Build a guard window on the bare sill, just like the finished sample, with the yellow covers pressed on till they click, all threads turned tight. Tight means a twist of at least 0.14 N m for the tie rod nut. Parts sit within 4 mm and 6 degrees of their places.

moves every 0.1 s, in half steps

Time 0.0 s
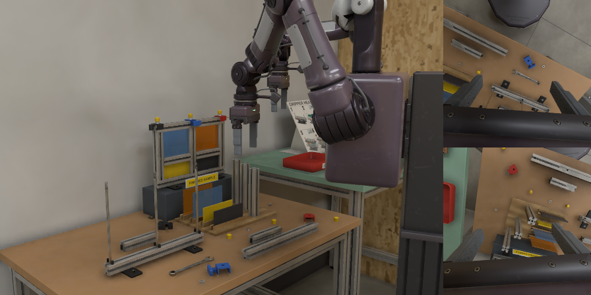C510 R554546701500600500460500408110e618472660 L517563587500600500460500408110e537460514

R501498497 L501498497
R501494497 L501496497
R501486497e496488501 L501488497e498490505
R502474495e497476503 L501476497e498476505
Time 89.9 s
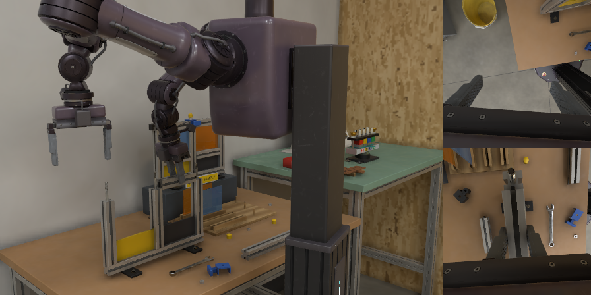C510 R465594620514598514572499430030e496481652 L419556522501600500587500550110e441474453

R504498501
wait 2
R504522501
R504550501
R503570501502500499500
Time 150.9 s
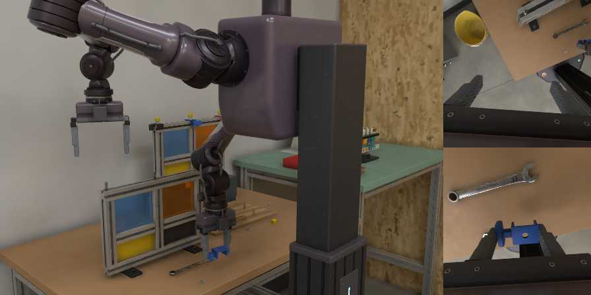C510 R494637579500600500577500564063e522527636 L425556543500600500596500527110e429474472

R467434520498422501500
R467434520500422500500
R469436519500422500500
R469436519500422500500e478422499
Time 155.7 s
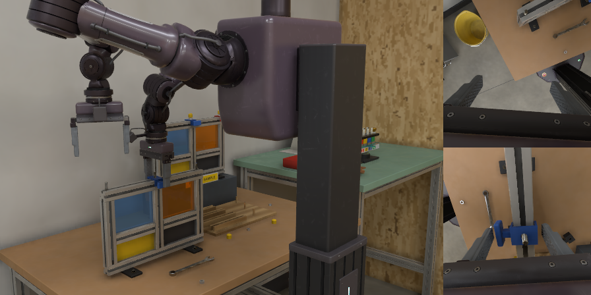C510 R451591601500600500428500570078e510483629 L425556543500600500596500527110e429474471

R504462499
R516444509500510500480e518464511
R543436525500528500500e538458531
R571448545500540500500
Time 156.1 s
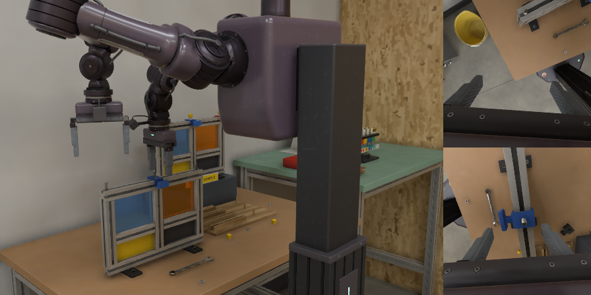C510 R455580604500600501436499576075e515475633 L425556543500600500596500527110e429474471

R595474560499546498500
R607492569499548498500
R609496570500548500500
R608504566500548500500
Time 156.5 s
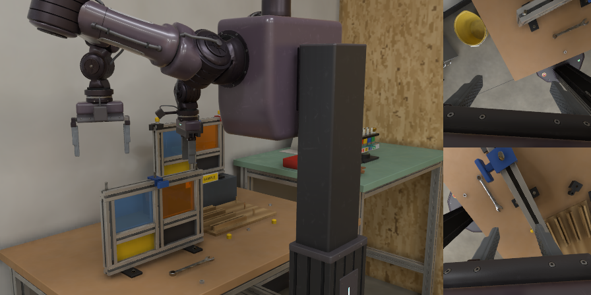C510 R476576619500600500467500594058e536473649 L425556544500600500596500527110e429474471

R605518565499548498500e599512546
R603532566499548498500e598520538
R598544563500548500500e595530530
R598552561500548500500e600550527
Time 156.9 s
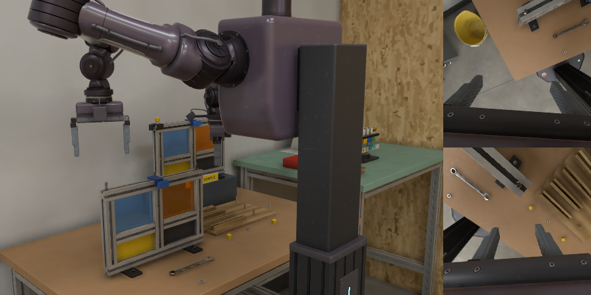C510 R499583633500600500504500600058e559478658 L425556543500600500596500527110e429474471

R598554561500548500500e611574521
R598554561501548497500e609568509
R598554563501548497500e608558494
R598554561502548499500
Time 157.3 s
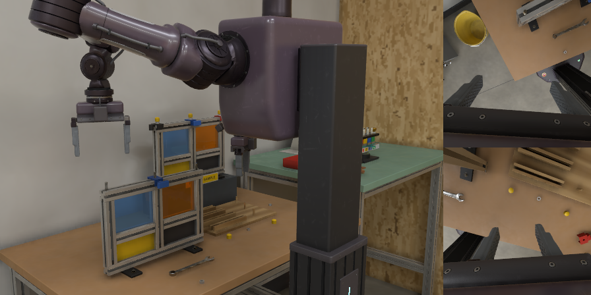C510 R520596647500600500540500591058e584492660 L425556543500600500596500527110e429475471

R597552559500548500500e595540475 Le498494505
R595552560500548500500e587532470
R596554562502548499500
R596554562502546499500
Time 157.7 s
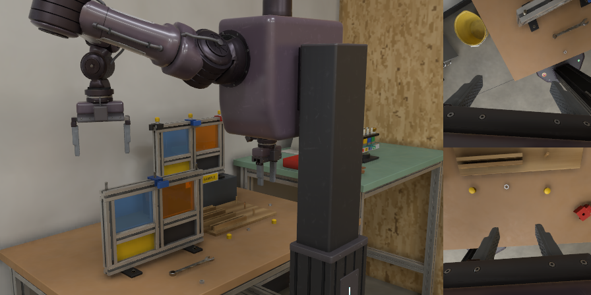C510 R541608661500600500571500570058e604499654 L425556543500600500596500527110e429474471

R595552560502546499500
R595552560502548499500
R595550560500548500500
R595552560500548500500
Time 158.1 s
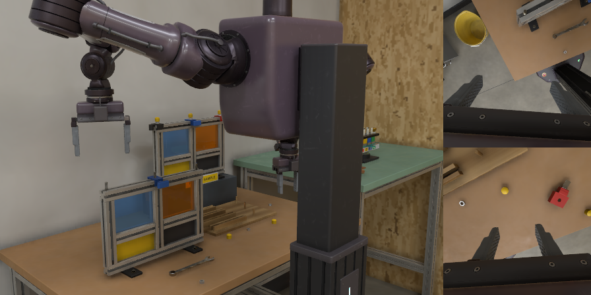C510 R560619674501600500590500544058e612501649 L425556543500600500596500527110e429474471

R595552560503548501500
R587554555503546501500
R568558544502540499500
R544558529502530499500
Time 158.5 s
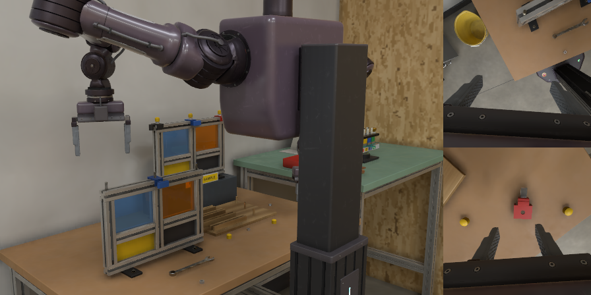C510 R581633688500600500600500506058e610505650 L426556544500600500596500527110e429474471

R521550512502518499500
R506532500502508499500
R499510496
hold
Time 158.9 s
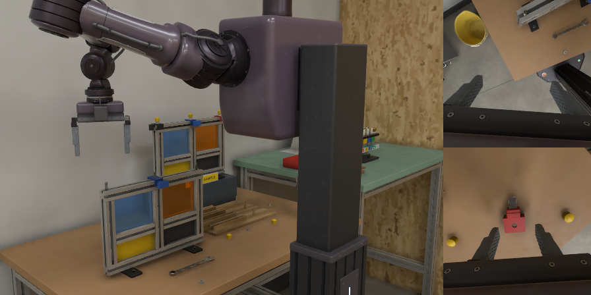C510 R584641690500600500600500497058e605509652 L425556544500600499596500527110e429474471

R499498498500500500500
hold
R499498498
hold
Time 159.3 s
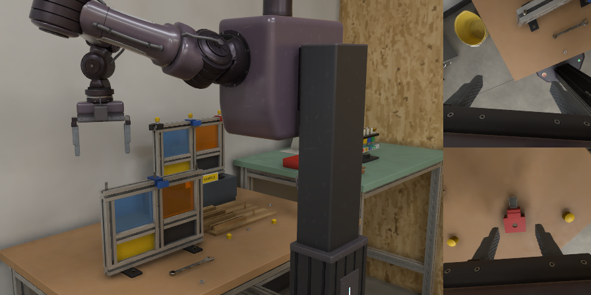C510 R584641690500600500600500497058e605509652 L425556544500600500596500527110e429474472

hold
R499496496
hold
R499496496
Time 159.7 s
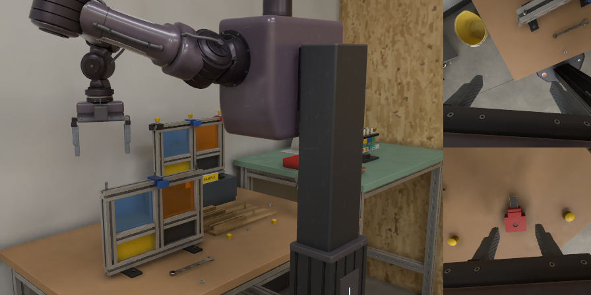C510 R583641689500600500600500497058e605509652 L425556544500600499596500527110e429474471

hold
hold
R498520501
R496542501
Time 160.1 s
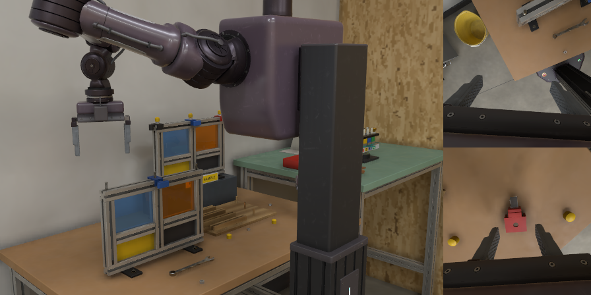C510 R583642689500600500600500497058e604510653 L425556543500600500596500527110e429474472

R497544499
R499534498
R501518497
hold
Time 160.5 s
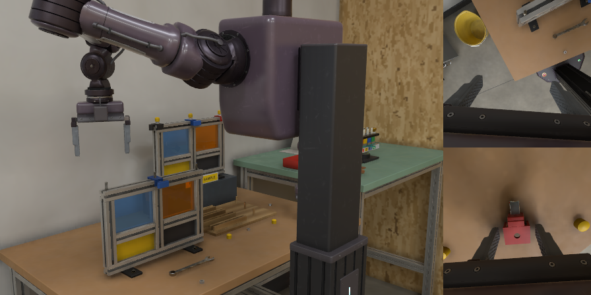C510 R583650690500600500600500497058e599515654 L425556544500600499596500527110e429474471

hold
R499496498500500500460
R499498498500500500460
R499498498500500500460
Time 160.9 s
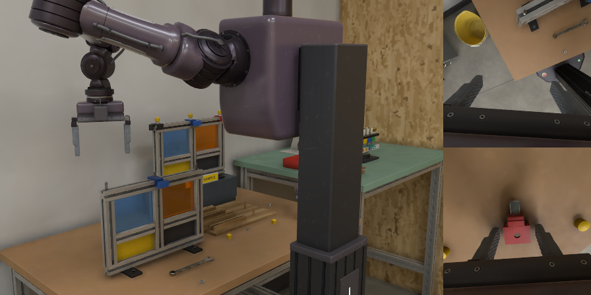C510 R582650690500600500600500497058e599515654 L425556544500600500596500527110e429474471

hold
R501498497
hold
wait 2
R499498498500500500460
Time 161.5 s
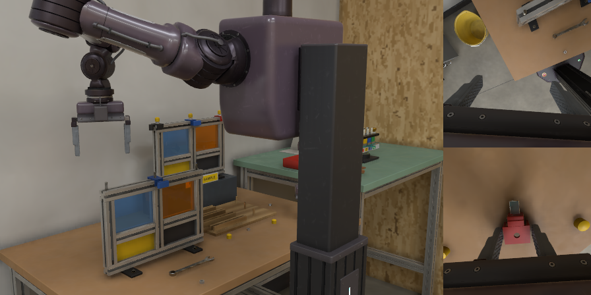C510 R583650689500600500600500497046e599515654 L425556544500600499596500527110e429474471

R499498498500500500461
hold
hold
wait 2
R499478498
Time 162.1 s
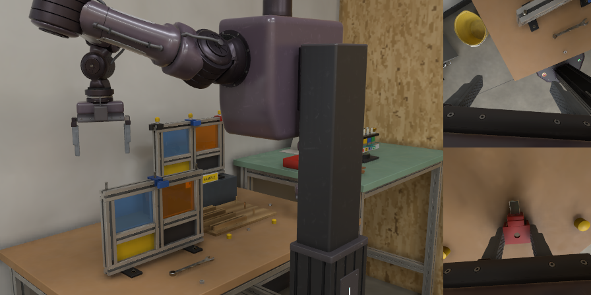C510 R582650689500600499600500497038e599515654 L425556544500600499596500527110e429474471

R494454496502504499500
R471436485502510499500
R443426471500514500500
R423428461498516501500
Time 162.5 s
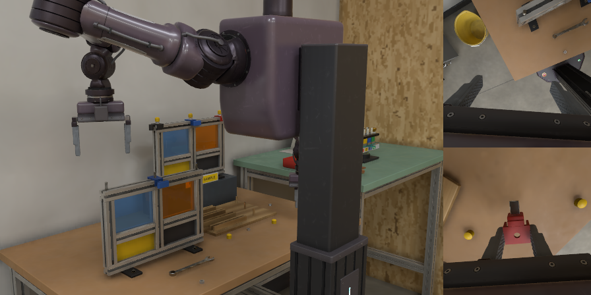C510 R574635685500600500599500489038e606508652 L426556544500600499596500527110e429474471

R410436455498518501500
R403438453500518500500
R403438453500518500500
R405438453498518501500
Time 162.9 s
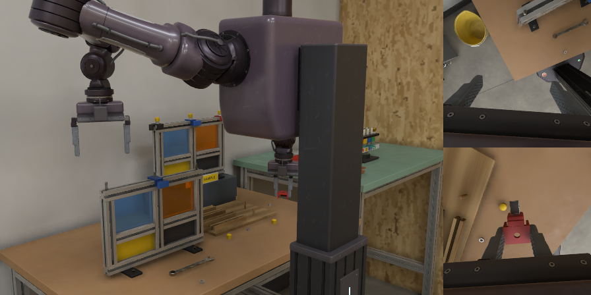C510 R553622675500600500597500475038e607505652 L425556544500600499596500527110e429474472

R405438453498518501500
R405438453499516498500
R406440454499516498500
R406438454500518500500e437490526
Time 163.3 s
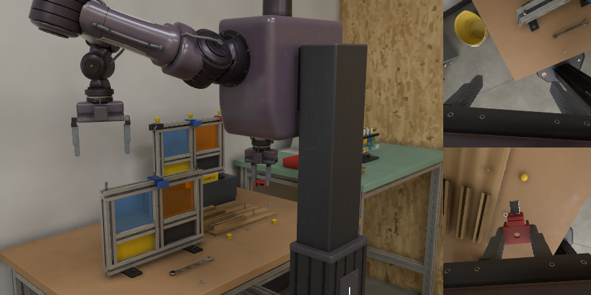C510 R532608665500600500593500462038e598504656 L425556544500600499596500527110e429474471

R406438454500518500500
R406438454500518500500
R405438453498518501500
R405438453498518501500e406476516
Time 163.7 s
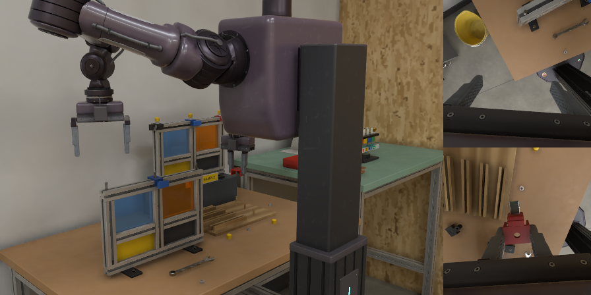C510 R510594655500600500587500450038e583502661 L425556543500600499596500527110e429474471

R407438452500518500500e395448509 Le499498503
R406438454500518500500e389428498
R406440454498518501500e394418486
R408444456500516500500e399438478
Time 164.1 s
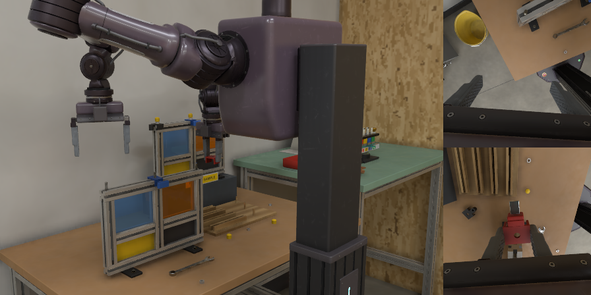C510 R489581645500600500579500439038e560487661 L425556543500600499596500527110e429474471

R413454456500516500500e405458471
R425476460498514501500e415470468
R439494470500510500500
R455502480501508502500
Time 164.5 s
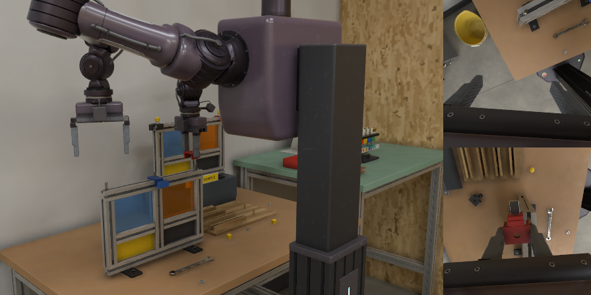C510 R473577637501600500573499431038e541481654 L425556543500600500596500527110e429474471

R471506485499506503500
R487502492 L504498501
hold
hold
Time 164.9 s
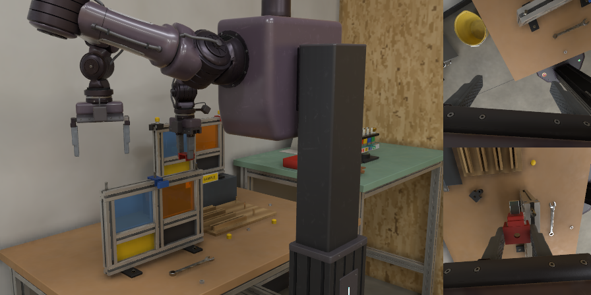C510 R470578636499600499571500430038e538482653 L425556543500600500596500527110e429474471

hold
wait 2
R504500501
R505502502
hold
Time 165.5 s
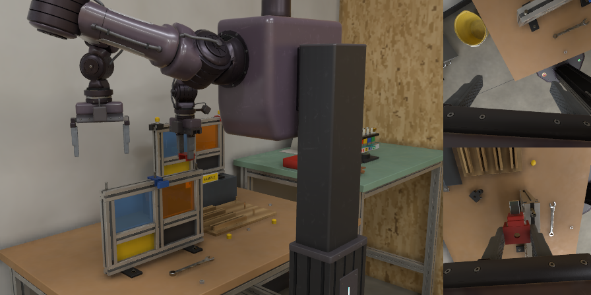C510 R470578636500600499571500430038e538482653 L425556543500600500596500527110e429474471

R504498501
hold
hold
R523500494
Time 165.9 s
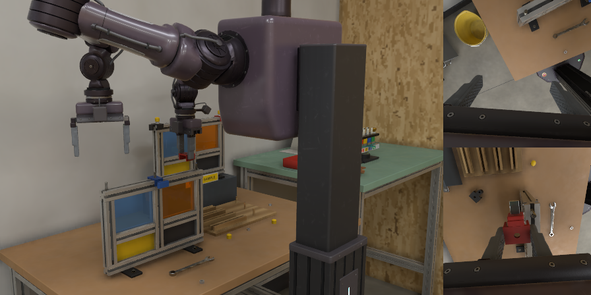C510 R470578636499600499571500430038e538482653 L425556543500600500596500527110e429474471

R541500490
R539500491
R532504493
R520520495501500497500
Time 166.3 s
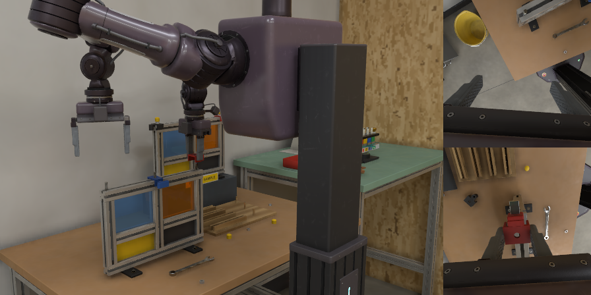C510 R478579634499600499571500430038e544482656 L425556543500600500596500527110e429474471

R509534497
R504532499
R504522499e493506498
R504510501
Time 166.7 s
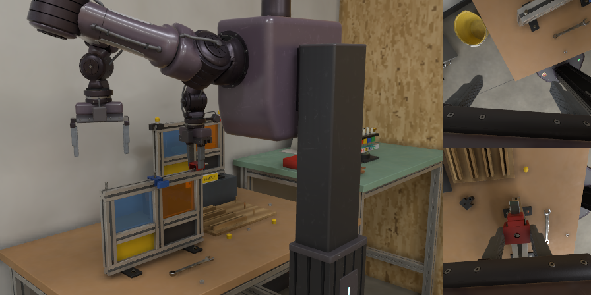C510 R478585634501600500571499430038e542485655 L425556543500600500596500527110e429474471

hold
hold
hold
R502508499
R502518499
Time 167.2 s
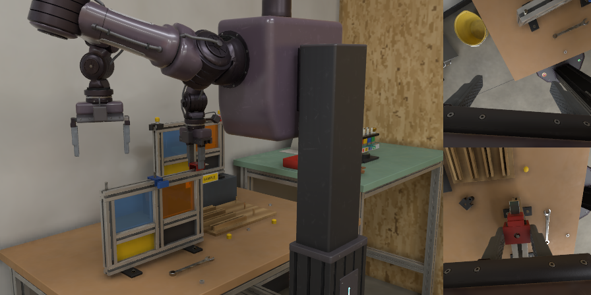C510 R478586634501600500571499430038e542485655 L425556543500600500596500527110e429474471

R502528499501502502500
R504534501
R504536501
hold
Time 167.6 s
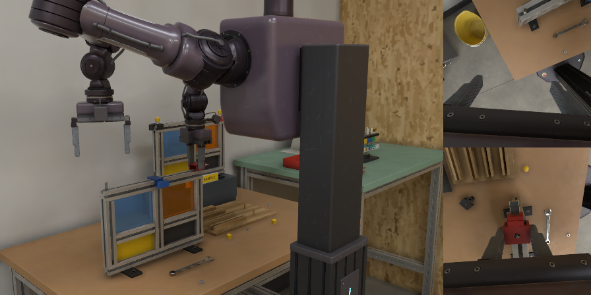C510 R478586634500600500571500430039e542486655 L426556543500600500596500527110e429474472

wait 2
R504530501
R505528502
R503526503
hold
R501526502
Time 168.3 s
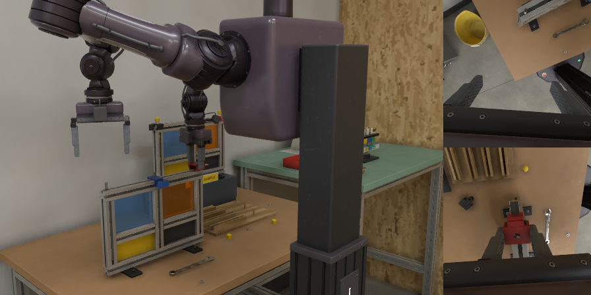C510 R478586634500600499571499430039e542486655 L425556543500600500596500527110e429474472

hold
R500526500
R501526497
R503526497
hold
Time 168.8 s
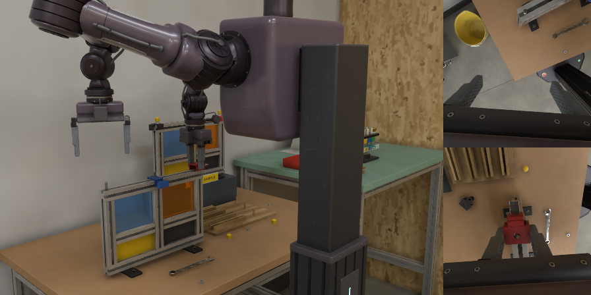C510 R478586634500600499571499429039e541486655 L425556543500600500596500527110e429474472

R506526498
R506526500
R507526502
R505526502
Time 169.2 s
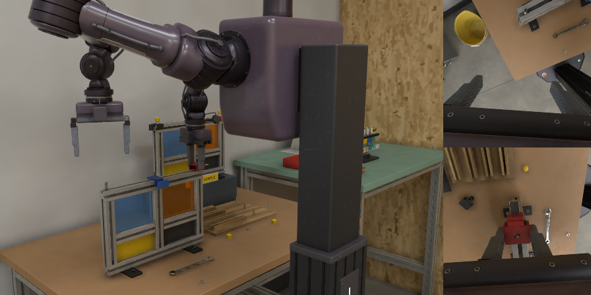C510 R478586634500600499571499429039e542486656 L425556543500600500596500527110e429474472

R504530501
R503532501
hold
hold
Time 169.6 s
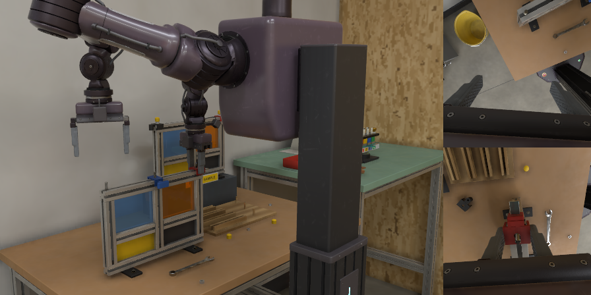C510 R478590634500600499571499430039e541488655 L425556543500600500596500527110e429474472

hold
hold
R502502499500500500515
hold
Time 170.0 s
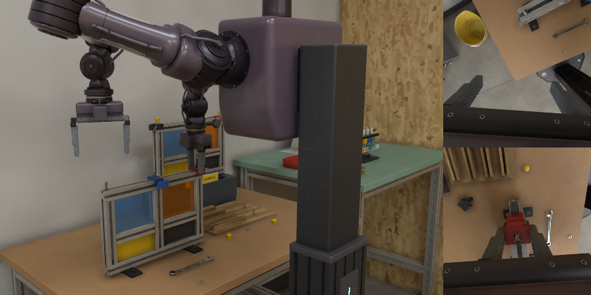C510 R478590634500600500571500429039e541488655 L425556543500600500596500527110e429474471

hold
hold
hold
hold
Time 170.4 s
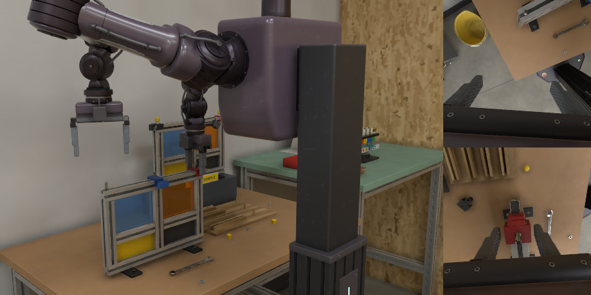C510 R478590634500600500571500430054e541488655 L425556543500600500596500527110e429474471

R504496501
R504484501
R504470499
R502456499
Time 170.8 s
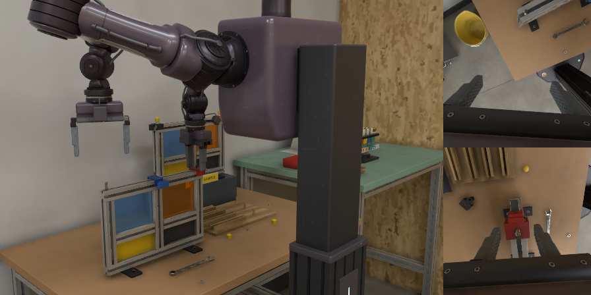C510 R478585634500600500571500429054e542486656 L425556543500600500596500527110e429474471

R502446499
R504452499
R504466499e503478497
R503482501
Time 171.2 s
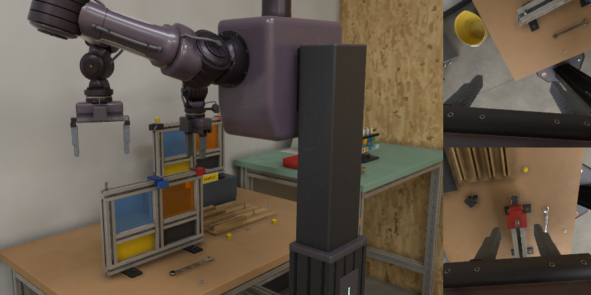C510 R478576634500600500571500430054e544481655 L425556543500600500596500527110e429474471

hold
hold
B500500501
B501498508
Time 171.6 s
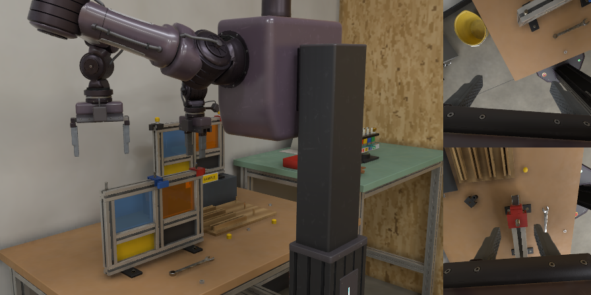C510 R478576634500600500571500430054e544480655 L425556543500600500596500527110e429474471

B502494521
B504490536
B506486548
B507483559
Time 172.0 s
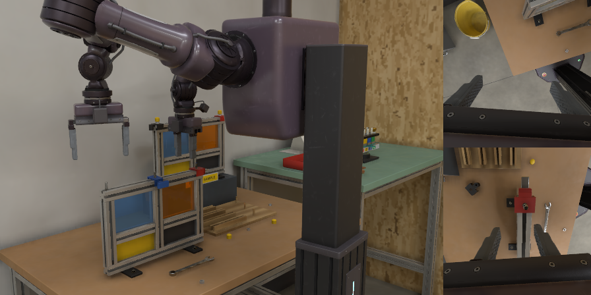C510 R468576630500600500579500439054e533480659 L427556533500600500592500539110e438474464

B508482566
B508481570
B508481570
B508482567
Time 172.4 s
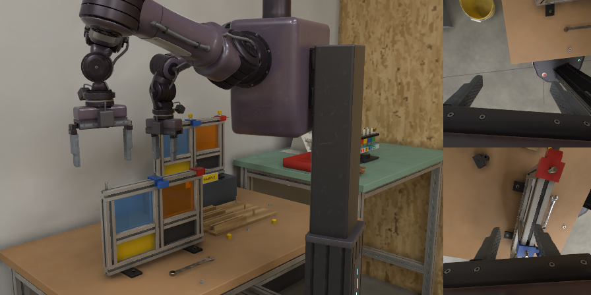C510 R454576622500600500589500455054e510481662 L432556519500600500583500555110e458474452

B507484560
B506486551
B505489539
B503493526
